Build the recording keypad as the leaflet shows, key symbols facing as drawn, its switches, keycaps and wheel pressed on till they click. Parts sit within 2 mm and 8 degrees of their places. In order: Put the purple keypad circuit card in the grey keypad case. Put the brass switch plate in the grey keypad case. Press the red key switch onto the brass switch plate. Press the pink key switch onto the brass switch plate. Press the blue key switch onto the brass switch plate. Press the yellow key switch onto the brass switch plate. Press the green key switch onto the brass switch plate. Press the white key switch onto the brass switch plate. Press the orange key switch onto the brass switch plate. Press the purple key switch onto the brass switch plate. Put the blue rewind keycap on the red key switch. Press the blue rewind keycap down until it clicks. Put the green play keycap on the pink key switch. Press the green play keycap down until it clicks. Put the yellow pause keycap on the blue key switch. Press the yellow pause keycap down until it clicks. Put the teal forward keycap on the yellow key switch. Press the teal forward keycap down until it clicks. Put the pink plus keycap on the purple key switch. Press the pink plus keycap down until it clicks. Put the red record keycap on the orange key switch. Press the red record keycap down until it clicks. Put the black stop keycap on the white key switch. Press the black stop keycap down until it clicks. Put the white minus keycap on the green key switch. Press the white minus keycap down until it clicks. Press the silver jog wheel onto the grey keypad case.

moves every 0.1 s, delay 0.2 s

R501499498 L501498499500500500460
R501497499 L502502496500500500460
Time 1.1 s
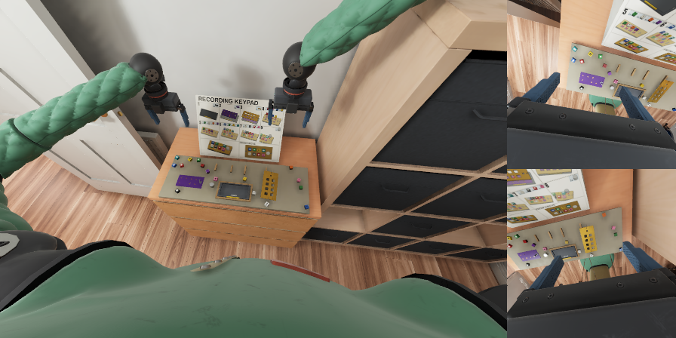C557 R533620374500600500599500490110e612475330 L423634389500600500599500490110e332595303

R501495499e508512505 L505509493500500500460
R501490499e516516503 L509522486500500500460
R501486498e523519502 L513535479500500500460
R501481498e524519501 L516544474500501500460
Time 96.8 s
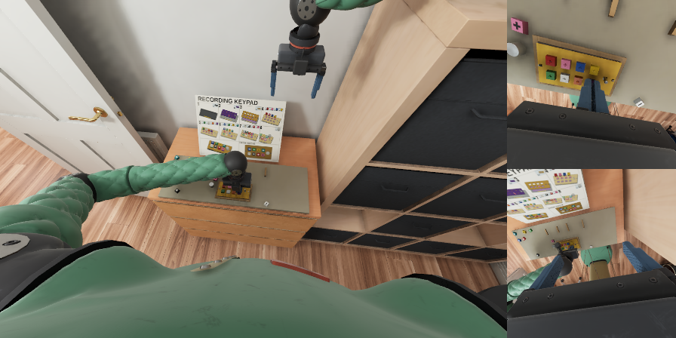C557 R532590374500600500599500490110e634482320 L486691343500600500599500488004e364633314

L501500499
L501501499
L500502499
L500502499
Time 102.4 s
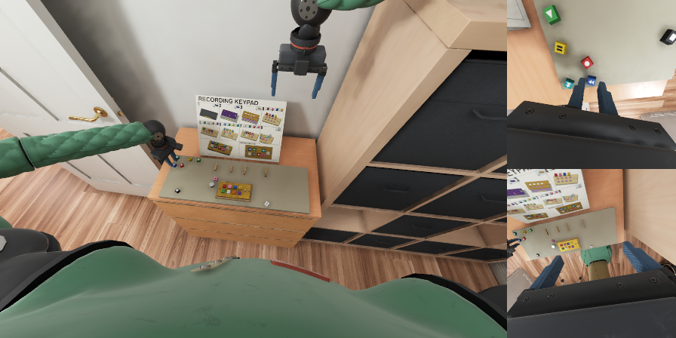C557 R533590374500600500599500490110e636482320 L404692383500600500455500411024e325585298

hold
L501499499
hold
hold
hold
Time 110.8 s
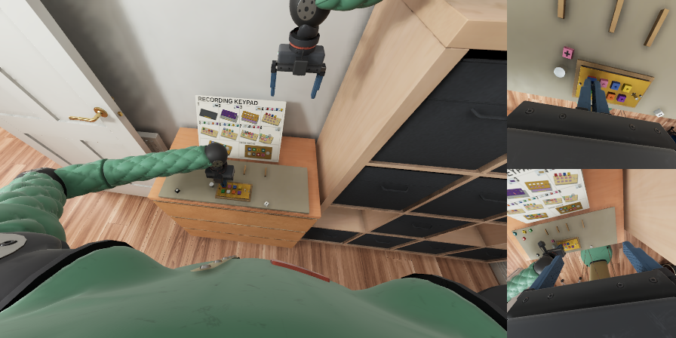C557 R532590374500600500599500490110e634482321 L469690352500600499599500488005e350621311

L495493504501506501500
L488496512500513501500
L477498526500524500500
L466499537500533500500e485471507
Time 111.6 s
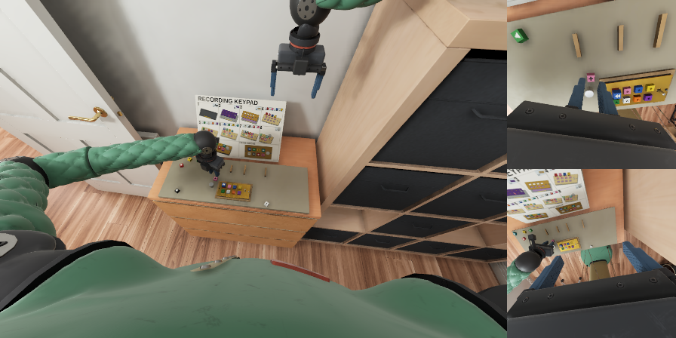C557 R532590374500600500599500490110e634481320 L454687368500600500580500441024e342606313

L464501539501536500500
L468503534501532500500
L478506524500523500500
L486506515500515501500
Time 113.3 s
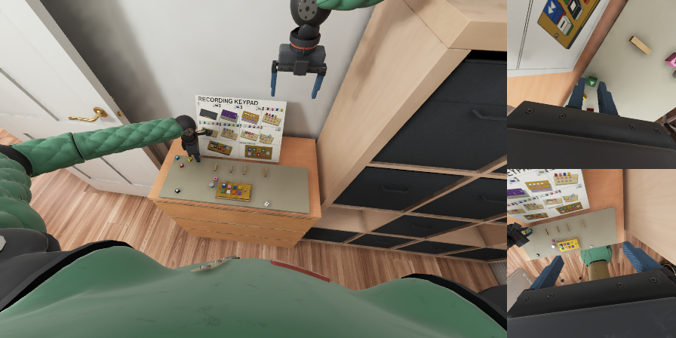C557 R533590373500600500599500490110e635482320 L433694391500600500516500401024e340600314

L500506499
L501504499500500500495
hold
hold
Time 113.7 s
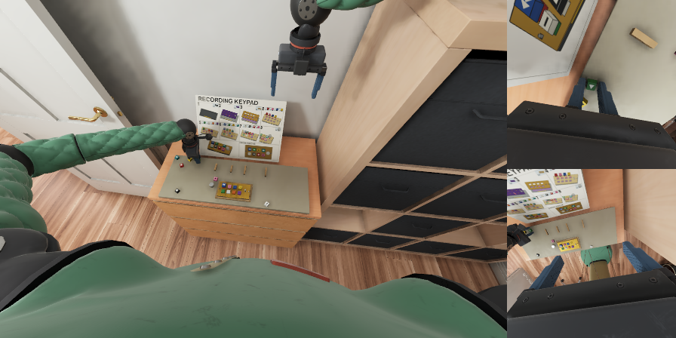C557 R533590373500600500599500490110e635481320 L432698391500600500512500401024e341600314

hold
L501498499500500500496
hold
L500497499
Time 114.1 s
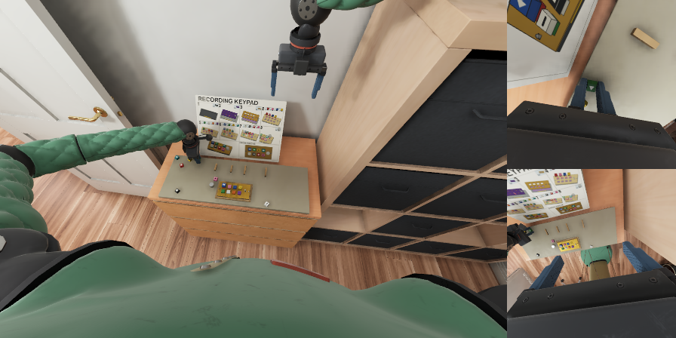C557 R533590373500600500599500490110e635481320 L432699391500600500512500401017e341600314

L500492499
L501486498500499501497
L505482496500494500500
L508481492500486500500
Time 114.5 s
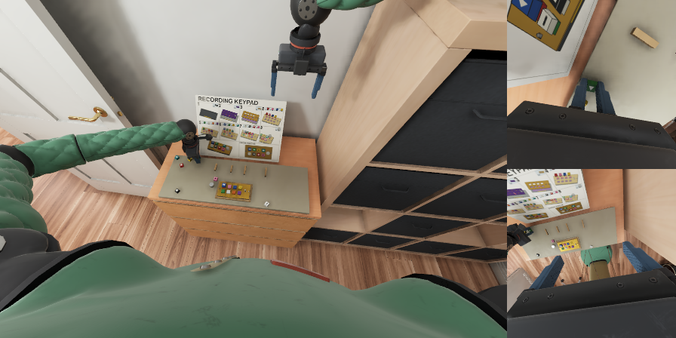C557 R533590373500600500599500490110e635481320 L432697391500600500512500401018e340599314

L514483486500474500500
L520484481500464500500
L523487479500458500500
L523490478500456500500e508512502
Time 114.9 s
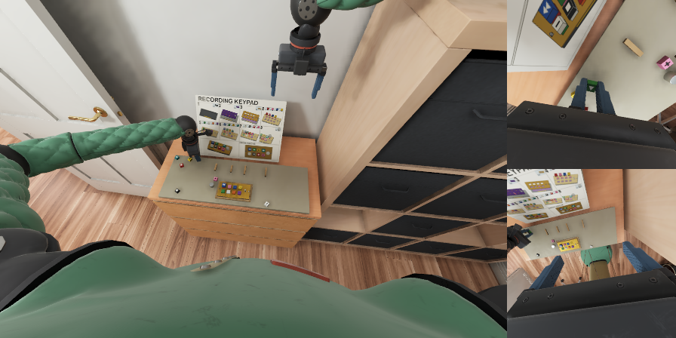C557 R533590373500600500599500490110e635481320 L436690387500600500537500407018e340600313

L523494478499457500500
L523495479500457500500
L523497479500456500500
L522497478500457500500
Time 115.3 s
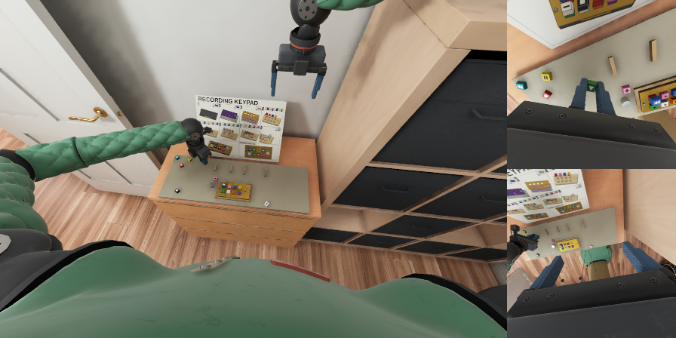C557 R533590374500600500599500490110e635482320 L445687378500600500584500446018e342605312

L523498478500456500500
L523498478500457500500e513521500
L523499478500457500500e514521500
L523499479500457500500
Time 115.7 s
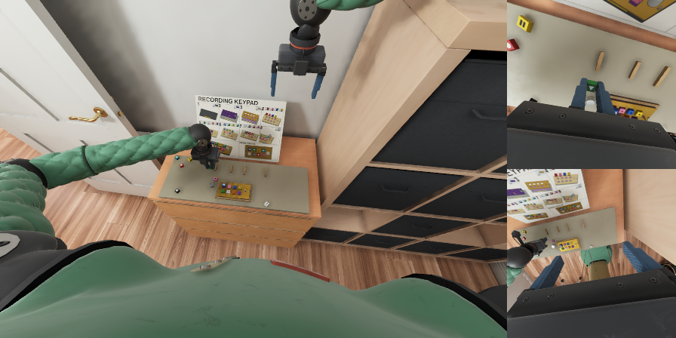C557 R533590374500600500599500490110e635482320 L454687370500600500600500505018e345614310

L523500479500457500500
L524501478500457500500
L523501478500456500500
L522501478500458500500e519528493
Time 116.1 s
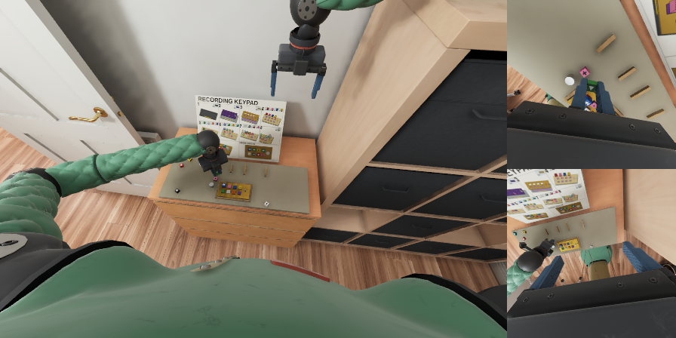C557 R533590374500600500599500490110e635482320 L463687362500600500579500561018e351624307

L521501479500460500500e519527493
L519501482500465500500e518525493
L514501487500474500500e515519494
L509502492500484501500
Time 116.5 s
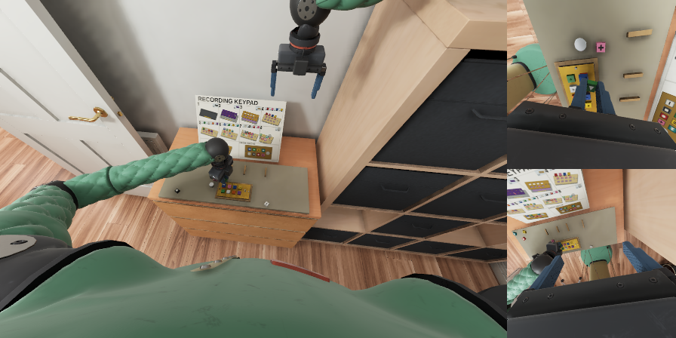C557 R532590374500600500599500490110e634482320 L472688353500600500532500595018e357634303

L504504496500492501500
L502505498
L500504499
L500502499
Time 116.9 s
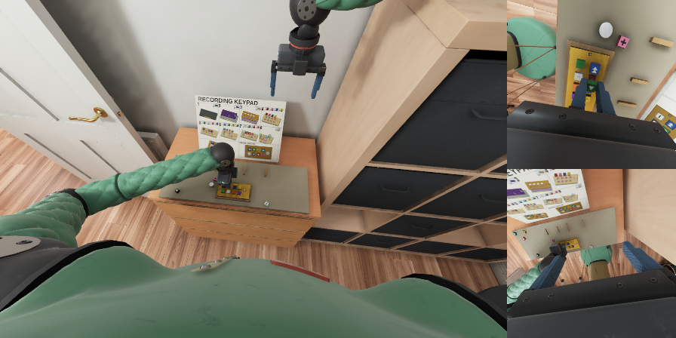C557 R532590374500600500599500490110e634482321 L475690351500600500512501599018e359638302

hold
hold
L501499499
hold
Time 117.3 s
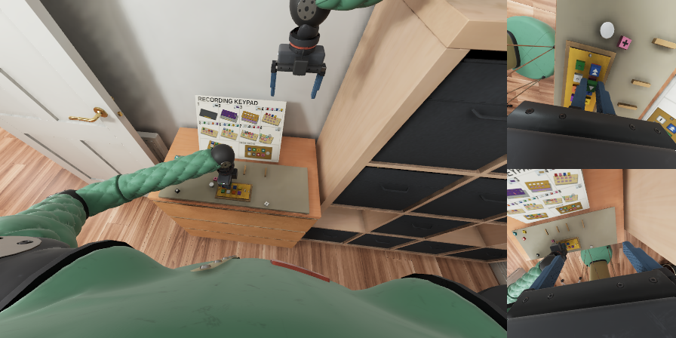C557 R532590374500600500599500490110e634482321 L475691351500600500512500599018e359638301

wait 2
L500500499501501499500
L500502499
L500503499500501500500
L501504499
hold
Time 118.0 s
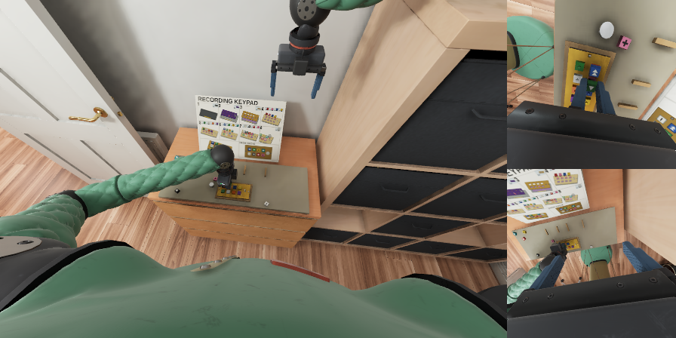C557 R532590374500600500599500490110e634482320 L475692351500600500513500599018e359638301

L501501499
hold
hold
hold
L500499499500500500510
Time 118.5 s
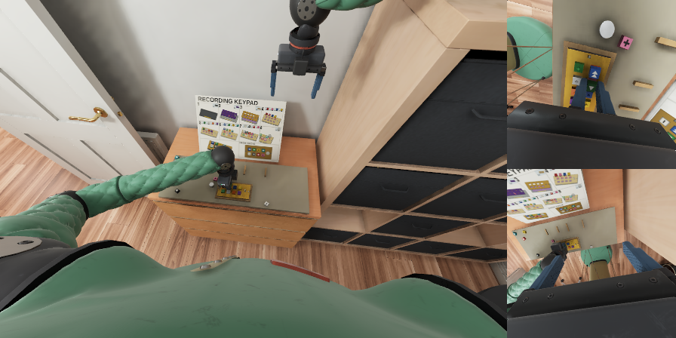C557 R532590374500600500599500490110e634482320 L475693351500600500513500599018e359639301

L500499499500500500505
hold
L501498499
hold
hold
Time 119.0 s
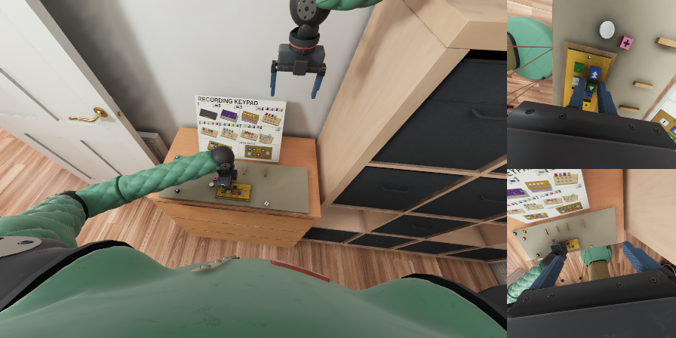C557 R532590374500600500599500490110e634482321 L475693351500600500513500599023e359639301

L501495499
L501488499
L501486499
hold
hold
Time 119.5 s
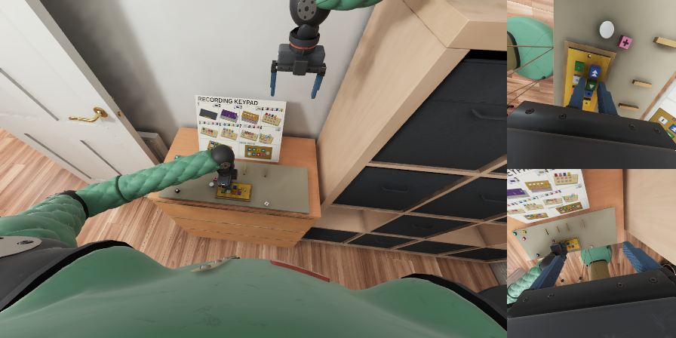C557 R532590374500600500599500490110e634482320 L475690351500600500513500599023e359638301

hold
L501498500500500500484
hold
hold
hold
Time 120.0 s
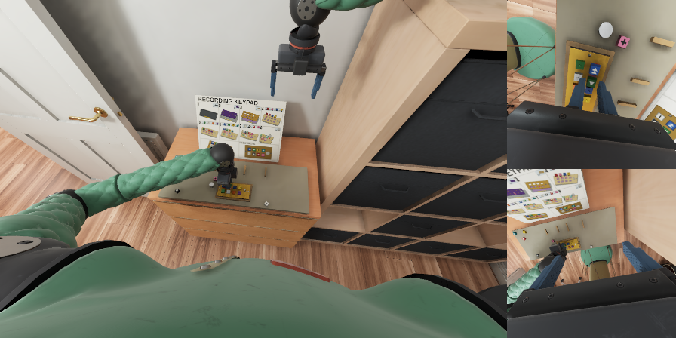C557 R532590374500600500599500490110e634482321 L475689351500600500513500599023e359638302

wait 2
L500500499
L500502499
L500505498
L501507498
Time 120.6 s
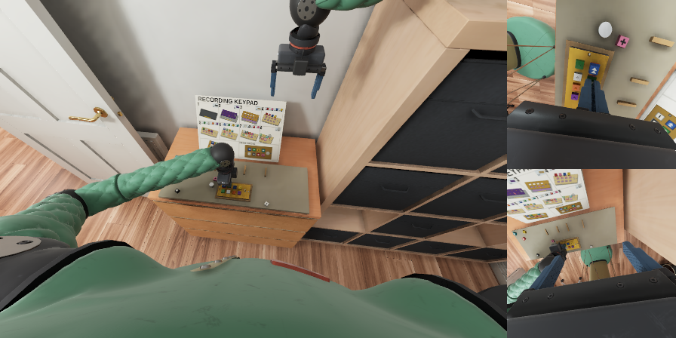C557 R532590374500600500599500490110e634482321 L475690351500600500513500599003e359638301

L501507498
hold
hold
L501500499
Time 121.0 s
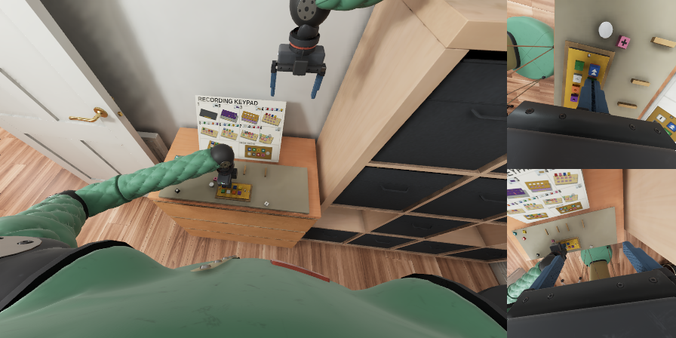C557 R532590374500600500599500490110e634482321 L475691351500600500513500599003e359639301

L501493498
L501489498e500496506
L499488499500500500521
L493492504501502500500
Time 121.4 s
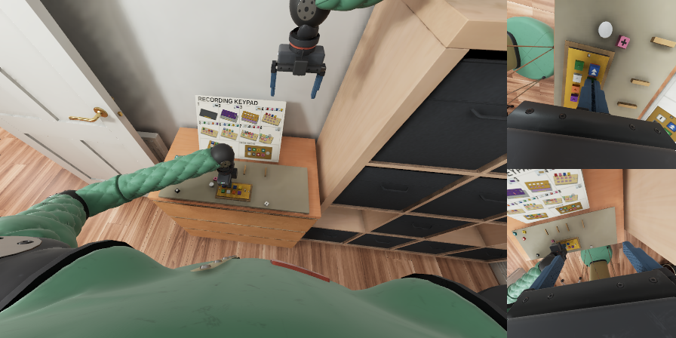C557 R532590374500600500599500490110e634482321 L475689351500600500513500599003e359638302

L485495511501504500500
L471496522500506500500
L458497531499509500500
L451497537500510500500
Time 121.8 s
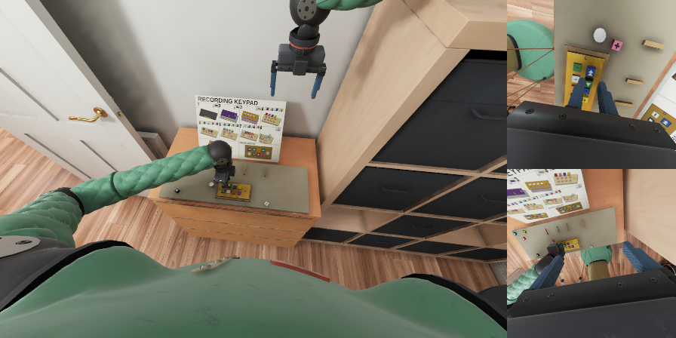C557 R532590374500600500599500490110e634482321 L471687354500600501517499599024e354633302

L450497537500511500500e477471501
L451497537500511500500e480472502
L452498536501510500500e483476501
L452500536501510500500e487480501
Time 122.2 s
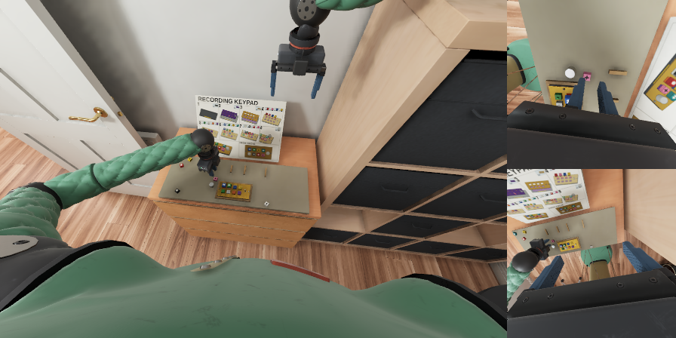C557 R532590374500600500599500490110e635482320 L451686369500600499531500595024e344621301

L451502536500511501500
L456503533500510501500
L461505529501508500500
L473507520501506500500
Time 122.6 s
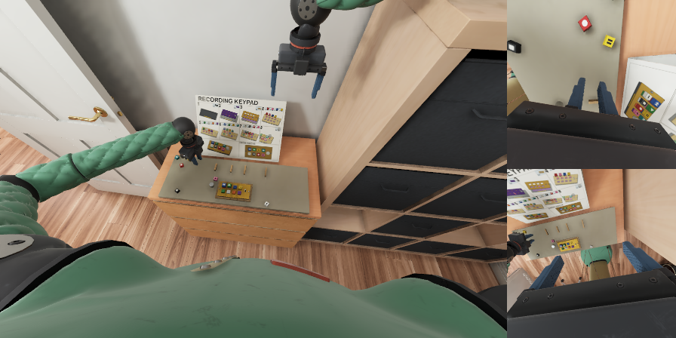C557 R533590374500600500599500490110e635482320 L431687385500600499545501589024e338612300

L483508512500504500500
L492508505
L498507501
L501505499
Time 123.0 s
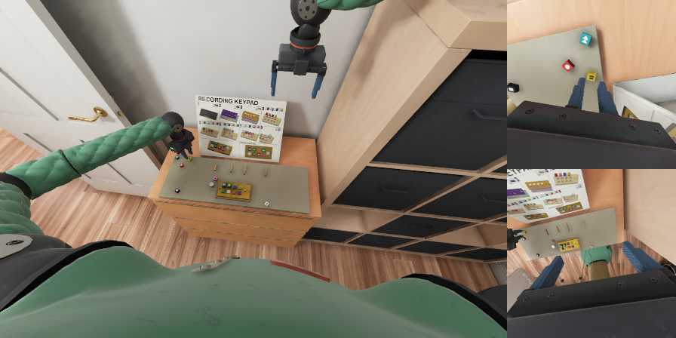C557 R533590374500600500599500490110e635482320 L420691393501600499552500585024e338611300

L501502499
L501500499
hold
hold
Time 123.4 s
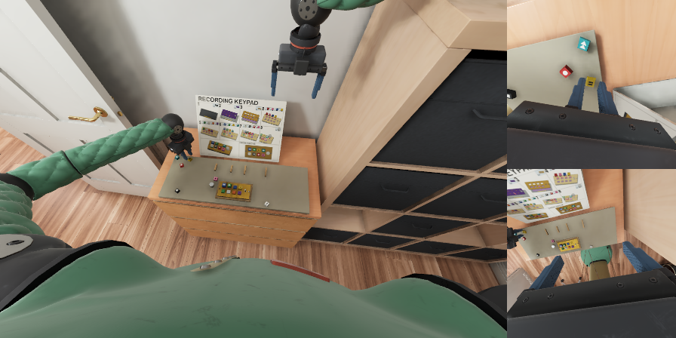C557 R533590374500600500599500490110e635482320 L420693393500600500552500585024e338612300

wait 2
L503503497501501500500
L504508496
L504510496
L502509499
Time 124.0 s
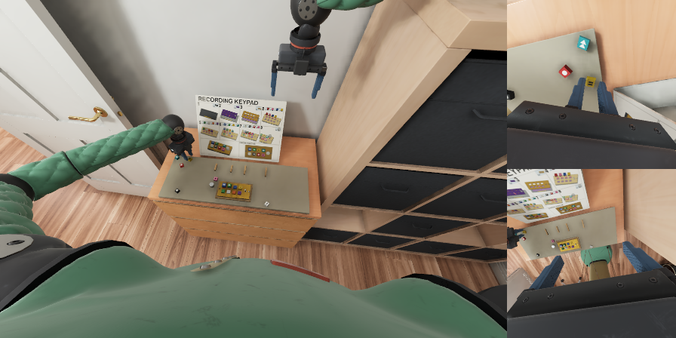C557 R533590374500600500599500490110e635482320 L421695392500600500553500585024e338613299

L501506499
L500504499500500501495
hold
hold
